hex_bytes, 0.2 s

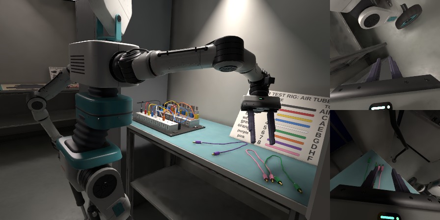R 355 233 644, -8 82 -57, -98 3 18, 50. L -497 694 1165, 49 85 17, -82 52 -23, 30. Base. Camera 1207, 1 21 98, 100 -5 0

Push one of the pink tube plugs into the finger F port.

8A67998F07769B38329B1800800800800800800C4C800800800
